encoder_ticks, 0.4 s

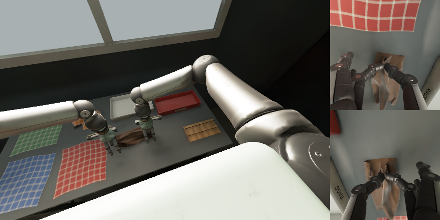R joints 85 12 -111 95 -69 -7 -7, 463 -18 888, 1 0 -100, -100 1 -1, 0, tips 0 -8 145, 23 78 145, 0 8 145, -23 78 145. L joints 88 39 -116 108 -64 -10 -23, 460 197 885, 1 -1 -100, 100 0 1, 0, tips 0 7 145, 23 -78 145, 0 -10 145, -23 -77 145. Torso joints 830. Base. Head -18 54. Camera 126 -22 1547, 56 -18 -81, -31 -95 0
3018,2180,789,3128,1267,1967,1971,0,0,-8,145,23,78,145,0,8,145,-23,78,145,3050,2493,728,3276,1323,1935,1786,0,0,7,145,23,-78,145,0,-10,145,-23,-77,145,830,0,0,2048,1842,2661

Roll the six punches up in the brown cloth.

3025,2188,799,3174,1251,1960,2008,0,0,16,129,23,78,145,0,-28,122,-23,78,145,3058,2507,732,3315,1310,1927,1809,0,0,-18,129,23,-78,145,0,24,123,-23,-77,146,830,0,0,2048,1842,2661
